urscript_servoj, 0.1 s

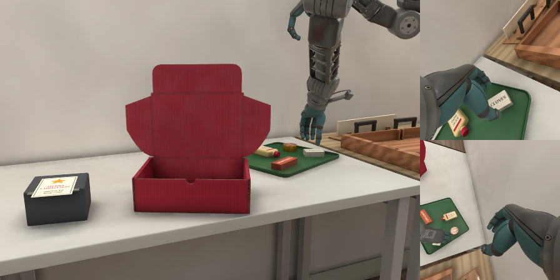R joints 6 13 -36 129 7 -105 21, 358 -60 1211, -24 -9 -97, 91 33 -26, 40, tips 15 19 124, 21 74 125, 4 75 125, -12 75 122. L joints 4 32 -73 86 -14 -24 42, 247 58 862, 1 0 -100, -67 74 0, 64, tips 15 -7 124, 21 -86 125, 3 -87 126, -12 -87 122. Torso joints 691. Base. Camera -302 1226 1145, 64 -74 -22, -76 -66 -1
servoj([0.0973, 0.2227, -0.6246, 2.2582, 0.1258, -1.8311, 0.3696]) # right
rq_move(149) # right
set_thumb([0.015, 0.019, 0.124]) # right
set_index([0.021, 0.074, 0.125]) # right
set_middle([0.004, 0.075, 0.125]) # right
set_ring([-0.012, 0.075, 0.122]) # right
servoj([0.0676, 0.5605, -1.2706, 1.4947, -0.2450, -0.4186, 0.7345]) # left
rq_move(85) # left
set_thumb([0.015, -0.007, 0.124]) # left
set_index([0.021, -0.086, 0.125]) # left
set_middle([0.003, -0.087, 0.126]) # left
set_ring([-0.012, -0.087, 0.122]) # left
set_torso([0.691])
set_base([0.000, 0.000, 0.0000])

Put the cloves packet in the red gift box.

rq_move(148) # right
set_thumb([0.015, 0.018, 0.124]) # right
servoj([0.0498, 0.5058, -1.2439, 1.3857, -0.2869, -0.3556, 0.7448]) # left
set_middle([0.004, -0.087, 0.126]) # left
